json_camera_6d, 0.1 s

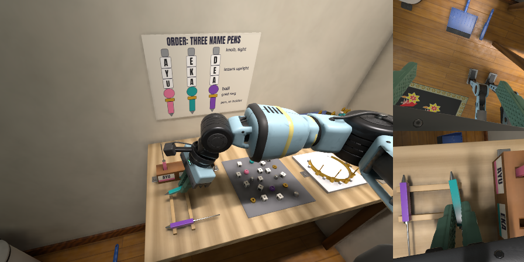R -38 163 463, -39 76 51, -35 -64 68, 10. L -471 102 231, 0 81 59, 95 -18 25, 110. Base. Head -18 36. Camera 463, 0 -81 -59
{"right": {"position": [-0.038, 0.163, 0.463], "rotation": [-0.849, -0.088, -0.522, -0.353, -0.639, 0.683], "gripper": 0.010}, "left": {"position": [-0.471, 0.102, 0.231], "rotation": [-0.310, -0.560, 0.768, 0.951, -0.182, 0.251], "gripper": 0.110}, "base": [0.000, 0.000, 0.000], "head": [-0.315, 0.630]}

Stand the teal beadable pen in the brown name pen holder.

{"right": {"position": [-0.037, 0.149, 0.465], "rotation": [-0.814, 0.156, -0.560, -0.504, -0.669, 0.546], "gripper": 0.000}, "left": {"position": [-0.471, 0.102, 0.231], "rotation": [-0.310, -0.561, 0.768, 0.951, -0.183, 0.251], "gripper": 0.110}, "base": [0.000, 0.000, 0.000], "head": [-0.314, 0.630]}
